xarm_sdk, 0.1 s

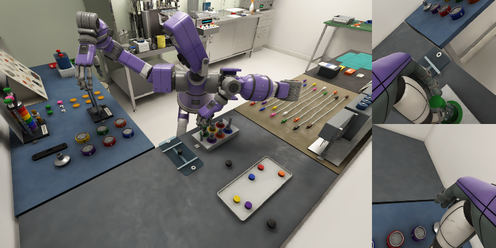R 402 -418 307, 0 0 -100, 100 0 0, 96, tips 15 -12 123, 21 106 124, 4 106 125, -13 107 122. L 387 50 86, 0 0 -100, -48 87 0, 17, tips 16 -31 124, 24 -63 125, 5 -63 125, -10 -43 56. Base. Camera 1085 0 672, -77 -5 -64, -7 100 1
right.set_servo_cartesian([402.0, -418.0, 307.0, 180.0, 0.0, 90.0])
right.set_gripper_position(850)
right.move_thumb(14.9, -12.0, 123.1)
right.move_index(21.1, 105.6, 124.2)
right.move_middle(3.9, 106.3, 125.3)
right.move_ring(-12.5, 106.7, 121.6)
left.set_servo_cartesian([387.1, 49.8, 86.4, 179.9, 0.0, -151.0])
left.set_gripper_position(151)
left.move_thumb(15.5, -30.8, 123.8)
left.move_index(24.1, -63.0, 125.1)
left.move_middle(5.5, -62.8, 125.0)
left.move_ring(-10.0, -42.7, 55.8)
base.move(0.0, 0.0, 0.0)

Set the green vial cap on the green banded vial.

right.set_servo_cartesian([402.2, -417.9, 307.0, 180.0, 0.0, 90.0])
left.set_servo_cartesian([386.7, 50.7, 76.4, 180.0, -0.2, -151.0])
left.set_gripper_position(23)
left.move_thumb(16.4, -44.7, 119.2)
left.move_index(22.8, -56.0, 123.1)
left.move_middle(6.2, -54.8, 122.0)
left.move_ring(-9.9, -42.7, 55.8)
base.move(-0.1, 0.1, 0.0)
